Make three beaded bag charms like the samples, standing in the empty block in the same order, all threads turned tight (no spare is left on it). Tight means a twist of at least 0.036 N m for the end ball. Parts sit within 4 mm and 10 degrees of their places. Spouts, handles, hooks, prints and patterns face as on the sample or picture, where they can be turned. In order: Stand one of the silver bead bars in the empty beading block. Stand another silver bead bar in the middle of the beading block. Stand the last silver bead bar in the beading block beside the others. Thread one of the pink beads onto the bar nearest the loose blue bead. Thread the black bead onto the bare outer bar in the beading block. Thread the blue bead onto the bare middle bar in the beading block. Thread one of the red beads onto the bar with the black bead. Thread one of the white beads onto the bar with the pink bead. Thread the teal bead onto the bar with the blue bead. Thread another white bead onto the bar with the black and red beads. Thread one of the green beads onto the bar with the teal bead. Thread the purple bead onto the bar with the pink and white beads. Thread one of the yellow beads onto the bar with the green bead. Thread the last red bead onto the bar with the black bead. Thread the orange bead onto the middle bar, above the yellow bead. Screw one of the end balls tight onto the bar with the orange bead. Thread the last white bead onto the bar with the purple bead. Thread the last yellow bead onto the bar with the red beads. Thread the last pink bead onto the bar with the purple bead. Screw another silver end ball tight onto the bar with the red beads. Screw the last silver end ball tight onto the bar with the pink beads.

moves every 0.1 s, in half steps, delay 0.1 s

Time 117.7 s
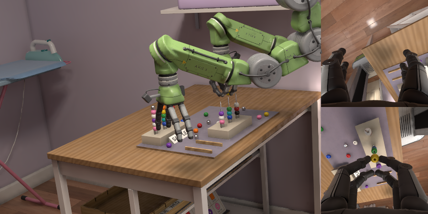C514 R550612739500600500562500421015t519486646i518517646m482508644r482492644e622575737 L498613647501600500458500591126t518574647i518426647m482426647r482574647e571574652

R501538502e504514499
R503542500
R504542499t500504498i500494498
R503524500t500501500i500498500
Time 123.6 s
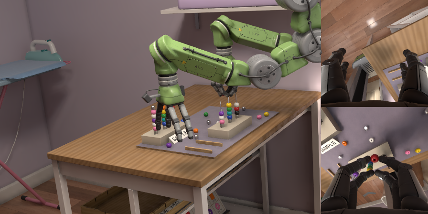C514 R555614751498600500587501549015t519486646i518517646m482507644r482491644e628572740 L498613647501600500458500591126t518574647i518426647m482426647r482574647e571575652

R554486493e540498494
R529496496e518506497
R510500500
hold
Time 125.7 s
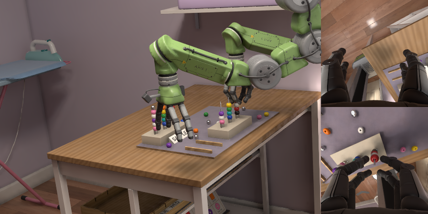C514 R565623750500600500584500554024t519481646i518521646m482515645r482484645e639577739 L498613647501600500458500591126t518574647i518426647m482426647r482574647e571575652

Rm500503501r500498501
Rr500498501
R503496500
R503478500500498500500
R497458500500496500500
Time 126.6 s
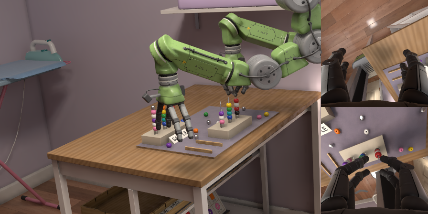C514 R561613749500600500581500559024t519480647i518521647m482520646r482480647e634571739 L498613647501600500458500591126t518574647i518426647m482426647r482574647e571575652

R410536484500472500500
R412552484500472503500
R421562486500472503500
R426570486500472503500
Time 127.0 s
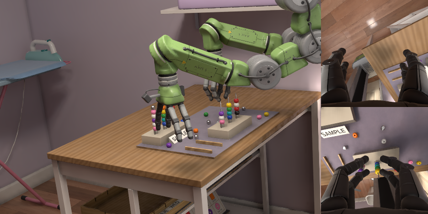C514 R542618746502600500568499573024t519480647i518521647m482520646r482480647e617571740 L498613647501600500458500591126t518574647i518426647m482426647r482574647e571575652

R432576487498476504500
R440578489498480504500
R457570491501488504500
R475554496501494504500
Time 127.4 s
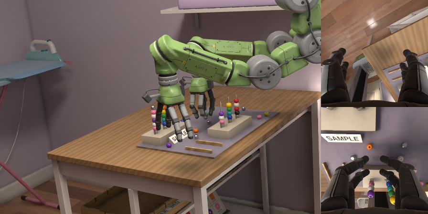C514 R527633744502600500554499584024t519480647i518521647m482520646r482480647e603572740 L498613647500600500458500591126t518574647i518426647m482426647r482574647e571575652

R492530499
hold
hold
R503500500
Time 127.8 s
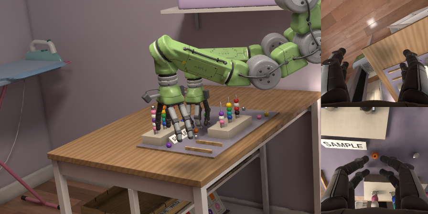C514 R524641743501600500552500585024t519480647i518521647m482520646r482480647e601574739 L498613647501600500458500591126t518574647i518426647m482426647r482574647e571575652

R501502502
R503512500
R506522501498502501500t500503500i500497500m500498500r500503500
R504528499t500505500i500495500m500496500r500506500
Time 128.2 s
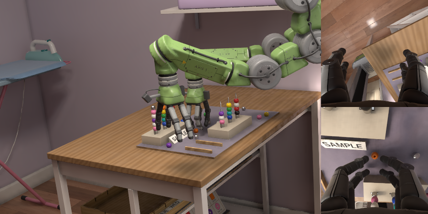C514 R524642743500600500552500585024t519480647i518521647m482520646r482480647e601574739 L498613647501600500458500591126t518574647i518426647m482426647r482574647e571575652

R503528500i500495500m500496500
R501516502t499501500i500499500m500499500r500502500
Rt499504498i500494498m500495498r500506498
Rt500506497i500491497m500492497r500508497
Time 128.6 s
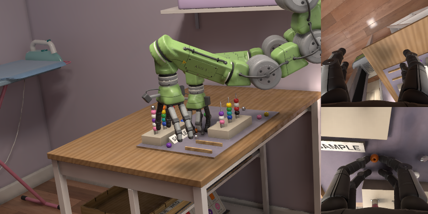C514 R524647743500600499553501585017t519484647i518517647m482517646r482484647e601576739 L498613647501600500458500591126t518574647i518426647m482426647r482574647e571575652

hold
R503502500
Rt500505499
hold
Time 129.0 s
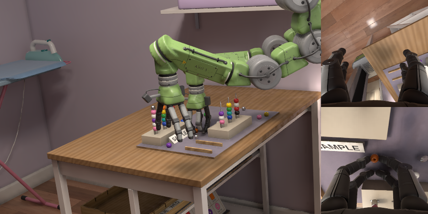C514 R524647743500600500553500585015t519485646i518517646m482510644r482491644e601576739 L498613647501600500458500591126t518574647i518426647m482426647r482574647e571575652

hold
R503480500
R507456500
R520426498
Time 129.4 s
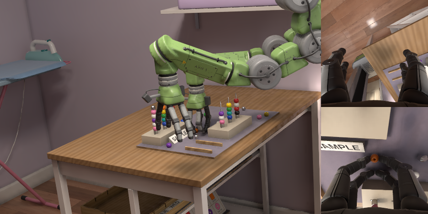C514 R524646743500600500553500585015t519485646i518516646m482509644r482492644e601576739 L498613647501600500458500591126t518574647i518426647m482426647r482574647e571575652

R538408498
R555404495
R567408494
R576416492
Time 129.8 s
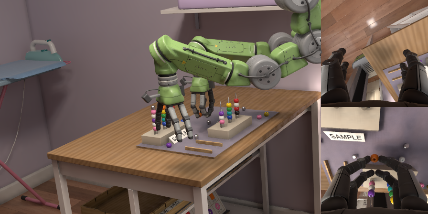C514 R531629743499600500553501585015t519485647i518516646m482509644r482492644e608573739 L498613647501600500458500591126t518574647i518426647m482426647r482574647e571575652

R580422492
R587434491
R587448491
R569476493
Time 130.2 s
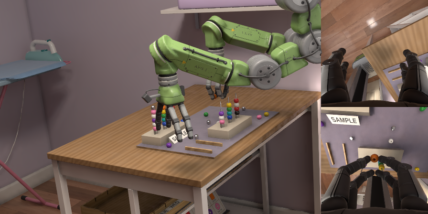C514 R547612741498600500553501585015t519485647i518516646m482509644r482492644e623570738 L498613647501600500458500591126t518574647i518426647m482426647r482574647e571575652

R546502496
R523510498
hold
hold
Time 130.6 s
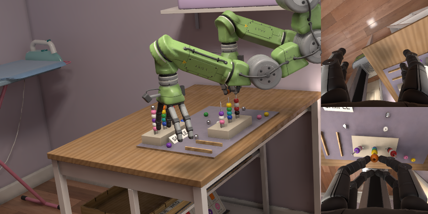C514 R557610740499600500553501585015t519485647i518516646m482509644r482492644e632569737 L498613647501600500458500591126t518574647i518426647m482426647r482574647e571575652

R503500500
hold
hold
hold
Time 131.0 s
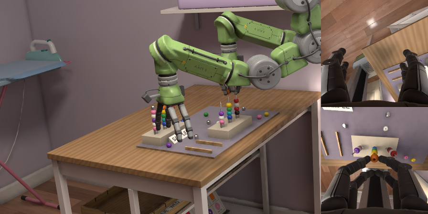C514 R557611740500600500553501585015t519485647i518516646m482509644r482492644e631569737 L498613647501600500458500591126t518574647i518426647m482426647r482574647e571575652

R506500501
hold
hold
hold
R502508499
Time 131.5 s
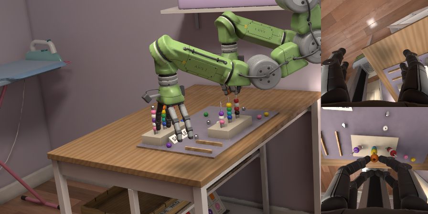C514 R557611740500600500553501585015t519485647i518516646m482509644r482492644e632569737 L498613647501600500458500591126t518574647i518426647m482426647r482574647e571575652

R500516500502500499500
R500522500
R502522499
R503526500
